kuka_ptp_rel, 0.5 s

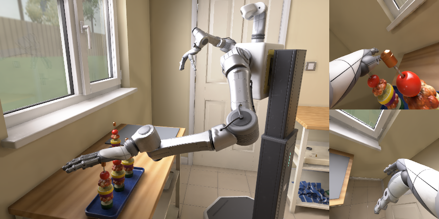R joints 91 50 -58 111 -111 96 -104, 559 -61 430, 0 0 -100, 100 0 0, 104, tips 9 -10 133, 25 112 135, 7 113 135, -11 113 131. L joints -37 45 25 89 -13 -37 83, 231 882 111, 17 44 -88, -34 -82 -47, 39, tips 30 -105 101, 29 -154 105, 5 -166 110, -19 -157 105. Torso joints 788. Base. Camera -397 1192 536, 67 -70 -26, -73 -69 -1

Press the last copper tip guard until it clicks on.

R: PTP_REL {A1 0.04, A2 -0.06, A3 -0.01, A4 -0.18, A5 0.02, A6 -0.01, A7 -0.11}
L: PTP_REL {A1 0.00, A2 0.11, A3 -0.01, A4 0.04, A5 0.17, A6 -0.10, A7 -0.09}
L: GRIP(39.2)
